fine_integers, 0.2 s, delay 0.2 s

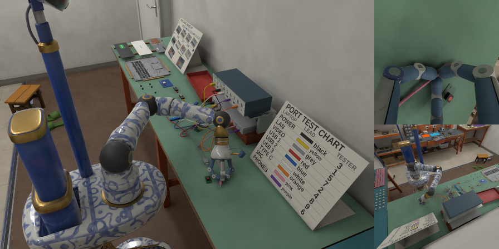R 453 -35 805, -21 -49 -84, -96 -6 27, 5, tips 0 -8 133, 11 6 133, -10 6 133. Base. Camera 28 -838 1722, 27 77 -57, 94 -35 -3
45333,-3472,80530,19545,-17043,2368,540,0,-822,13324,1133,562,13263,-955,593,13292,0,0,0

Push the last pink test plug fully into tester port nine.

45219,-3579,80799,19527,-17036,2339,0,0,-370,12892,411,200,12854,-126,47,12777,-7,-4,1
